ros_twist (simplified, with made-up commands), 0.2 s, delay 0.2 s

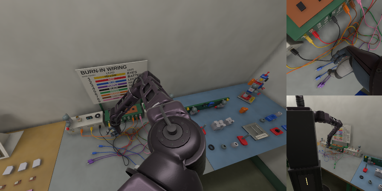R 435 -225 111, 44 64 -63, -43 -47 -77, 23, tips 12 21 104, 20 57 105, 5 57 105, -9 34 56, -18 33 50. Base. Head -60 46. Camera 91 -73 795, 35 -60 -72, -87 -50 0

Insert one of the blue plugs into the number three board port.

twist: {linear: {x: 0.018, y: 0.055, z: 0.003}, angular: {x: -0.37, y: -0.01, z: 0.89}}
gripper: {position: 0.024}
thumb: {thumb_x: 0.000, thumb_y: 0.000, thumb_z: 0.000}
index: {index_x: 0.000, index_y: 0.000, index_z: 0.000}
middle: {middle_x: 0.000, middle_y: 0.000, middle_z: 0.000}
ring: {ring_x: 0.000, ring_y: 0.000, ring_z: 0.000}
little: {little_x: 0.000, little_y: 0.000, little_z: 0.000}
cmd_vel: {linear: {x: 0.000, y: 0.000}, angular: {z: 0.00}}
head: {pan: 0.00, tilt: 0.00}
